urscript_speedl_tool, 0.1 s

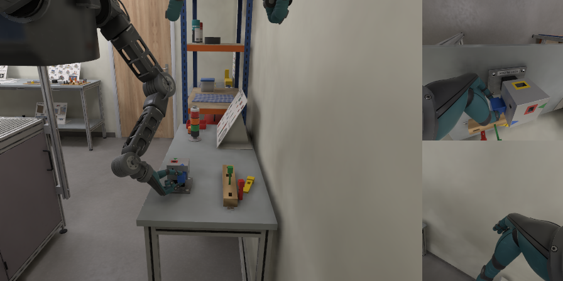R 15 -31 352, 0 100 0, 100 0 -3, 96, tips 15 -12 123, 21 106 124, 4 106 125, -13 107 122. L -112 489 931, 84 1 55, 1 -100 2, 12, tips 15 -30 124, 15 -69 125, 6 -45 63, -11 -43 56. Base. Camera 557, 0 34 94, 100 -1 0

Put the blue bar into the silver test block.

speedl(in_tool([0.000, 0.000, 0.000, 0.00, 0.00, 0.00]), a=5) # right
rq_move(0) # right
set_thumb([0.000, 0.000, 0.000]) # right
set_index([0.000, 0.000, 0.000]) # right
set_middle([0.000, 0.000, 0.000]) # right
set_ring([0.000, 0.000, 0.000]) # right
speedl(in_tool([0.024, 0.001, 0.011, 0.00, 0.00, 0.00]), a=5) # left
rq_move(255) # left
set_thumb([0.000, 0.000, 0.000]) # left
set_index([0.000, 0.000, 0.000]) # left
set_middle([0.000, 0.000, 0.000]) # left
set_ring([0.000, 0.000, 0.000]) # left
set_base([0.000, 0.000, 0.00])
